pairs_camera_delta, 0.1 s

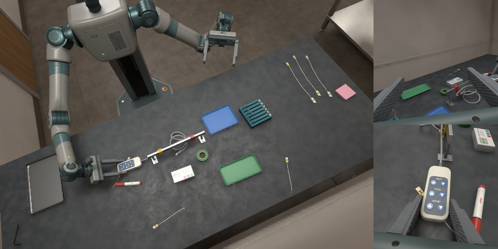R -339 225 1225, 75 4 66, 33 85 -42, 55. L 155 -301 1113, -16 93 -33, -99 -13 11, 128. Base. Camera 1194, -10 -42 -90

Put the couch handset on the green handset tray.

R: position x=+0 y=-16 z=-29 rotation rx=-0.1 ry=+0.4 rz=-0.2 grip=-13 | L: rotation rx=+0.0 ry=+0.1 rz=+0.0
